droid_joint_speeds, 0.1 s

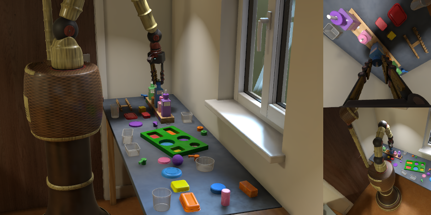R joints -12 22 39 94 21 18 -53, 575 146 976, 13 14 -98, -71 70 0, 31. Torso joints 394. Camera -247 -2188 1633, 32 89 -32, 94 -34 0

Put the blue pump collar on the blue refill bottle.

[0.00, 0.00, 0.00, 0.00, 0.00, 0.00, 0.00, 0.65, 0.000]
